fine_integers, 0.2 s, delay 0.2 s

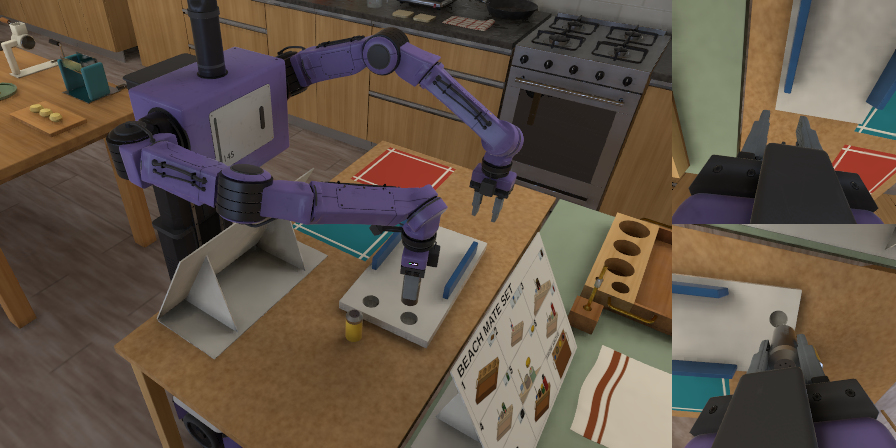R 601 -22 939, 0 0 -100, 33 -94 0, 37. L 638 307 951, 0 0 -100, -100 -4 0, 40. Base. Camera 907 -772 1724, -44 66 -61, 83 56 0
60116,-2249,93887,30944,5294,-49,3714,63811,30694,95097,22630,-21784,-13,3958,0,0,0

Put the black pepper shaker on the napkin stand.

59978,-1138,88671,31083,4601,39,2717,63832,31106,95195,22651,-21790,-32,3958,8,0,-6
